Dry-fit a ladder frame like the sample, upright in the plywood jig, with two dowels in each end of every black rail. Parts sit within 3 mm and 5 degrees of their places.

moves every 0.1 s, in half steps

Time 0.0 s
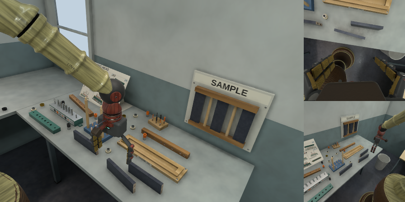C529 R472644395500600500590500456132e399508358

R496496498
B502501500
B509503500
R497498501 B517506500
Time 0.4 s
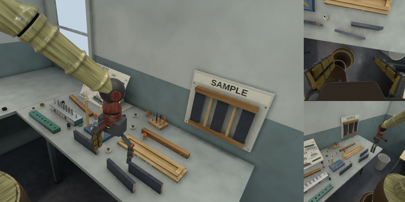C529 R472644396500600501590500456132e399508359

B525508500
B532511500
B538513500
B541514499
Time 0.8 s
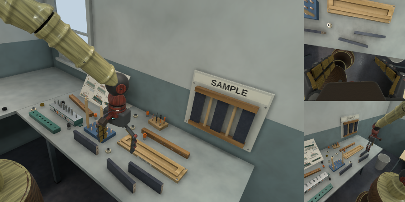C529 R474644409500600500590500456132e401508373

B542514499
B541514500
B538513500
B533511500
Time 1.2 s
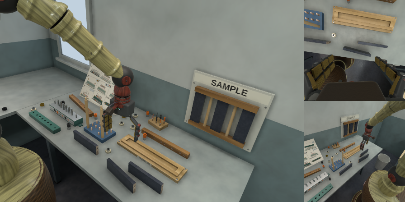C529 R476644428500600500590500456132e403508389

B526509500
B519506500
B510503500
hold
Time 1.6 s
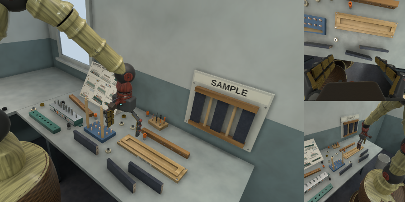C529 R477644435500600500590500456132e404508398

hold
hold
hold
hold
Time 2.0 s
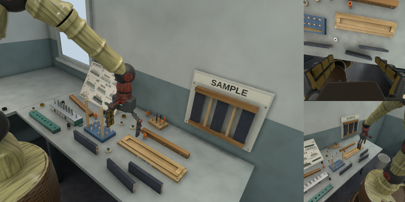C529 R477644435500600500590500456132e405508398

hold
hold
hold
R490482522500508500460
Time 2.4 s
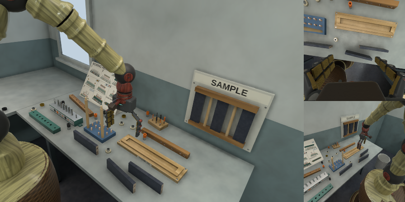C529 R477644435500600500590500456132e405508398

R483468549500516500460
R477468580500526500460
R470478599500534500500
R466488608500538500500
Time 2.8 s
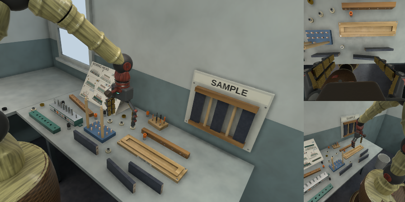C529 R472639453500600499579499438127e403508403

R463490609502536501460
R458496604502536501460
R455498603503538499460
R449502600503540499460
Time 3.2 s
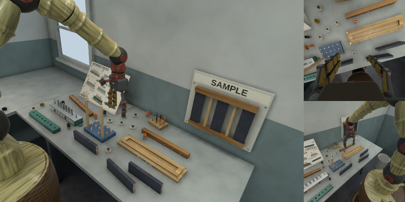C529 R464639475501600499559499419092e402510412

R445506600503540499460
R441508598502538501465
R439512595504538502500
R436514591504538502500
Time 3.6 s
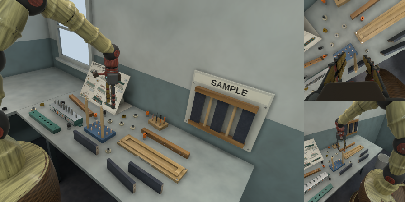C529 R452641495500600499534499406056e401513422

R432516589503538499500
R431516589503536499500
R431518587502536501500
R430520586504534502500
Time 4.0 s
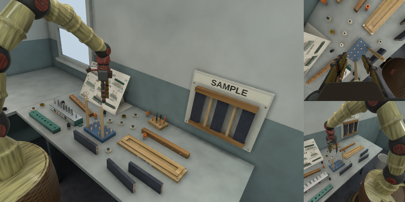C529 R437646514501600499509499400053e398517433

R429522583502532501500
R428524581502532501500
R428524581502532501500
R426526580504530502500
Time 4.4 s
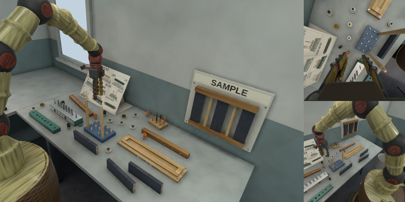C529 R424650529500600499489499401053e394524445

R427526578504528500500
R428528576503528499500
R425530577502528501500
R426534575502528501500
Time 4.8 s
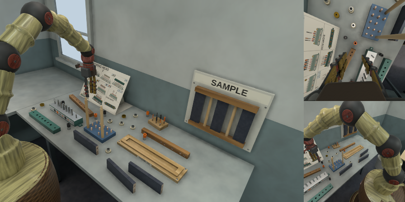C529 R408657546501600499469499405053e388533457

R429540574502530501500
R432548572504532502500
R435556566504534502500
R444568555503536499500
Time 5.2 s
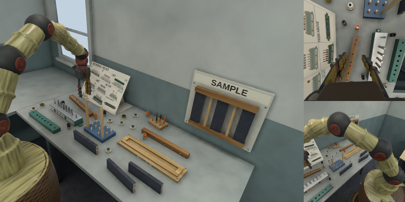C529 R392669563500600499445499416053e382545470

R453576546503536499500
R470576530502532501500
R486566515504526502500
R496546505504516502500
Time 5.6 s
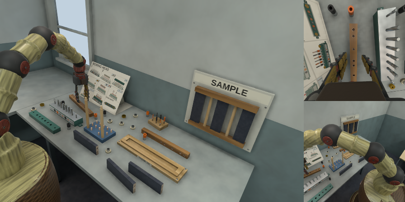C529 R386684569500600499429499430053e379558478

R498528499503508499500
R501510498
hold
R502496496502500501500
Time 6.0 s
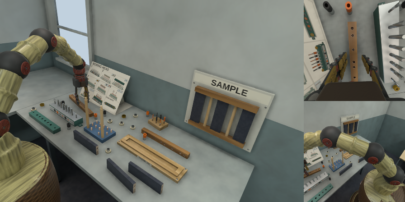C529 R386687569501600500427500431053e379561479

R502496496
hold
hold
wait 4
R503494495
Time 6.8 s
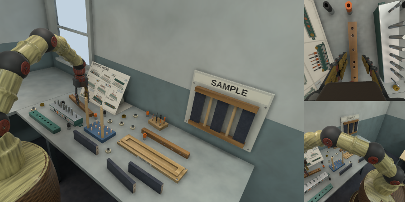C529 R386687569500600500427500431053e379560479

R503492495
hold
hold
hold
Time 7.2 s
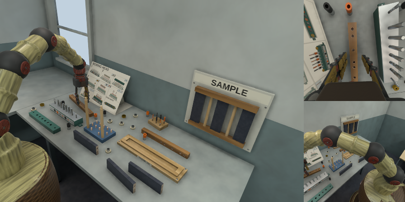C529 R386687569500600500427500431053e379560479

R503518499
R507536499502502501500
R506542496
R504528500
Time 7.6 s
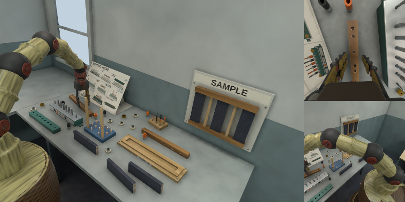C529 R387694569500600500427500432053e380564481

R499512497
R500502496
hold
hold
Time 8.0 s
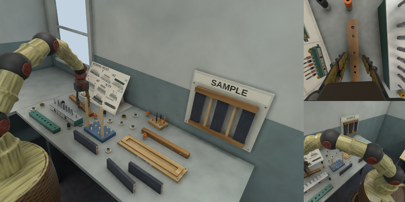C529 R387695569500600501427500432053e380565481

R501496498500500500460
R501496498500500500460
R499496497500500500460
hold
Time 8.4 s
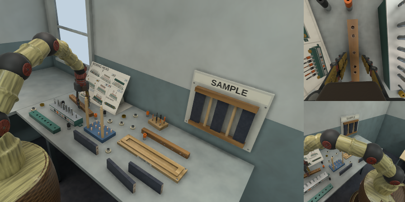C529 R387695569500600500427500432051e380565481

hold
R502496496500500500460
R502496496500500500460
hold
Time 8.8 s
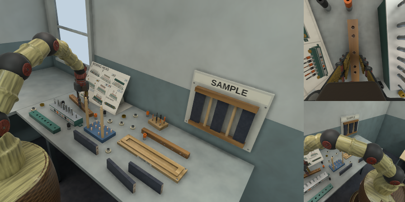C529 R387695569500600500427500432032e380565481

hold
hold
hold
hold
R502474496
